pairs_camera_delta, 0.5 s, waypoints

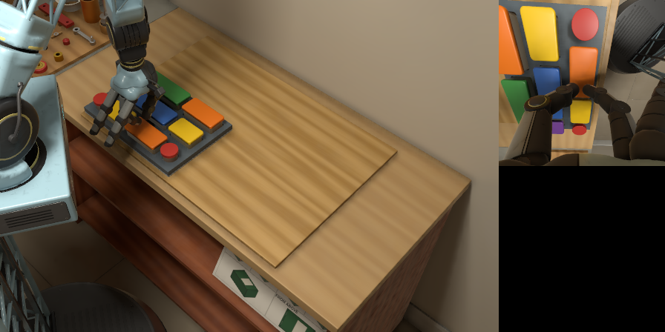R -289 -134 1610, -2 66 75, -68 54 -49, 5, tips 0 -17 176, 30 128 154, 0 11 178, -30 127 155. Base. Camera 1243, 2 -66 -75

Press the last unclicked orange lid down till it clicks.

position x=+9 y=+21 z=+10 grip=+1 thumb thumb_x=+0 thumb_y=+0 thumb_z=-1 index index_x=+0 index_y=+1 index_z=-1 ring ring_x=+0 ring_y=+1 ring_z=-1 | base forward=+0 left=+0 turn_left=+0.0
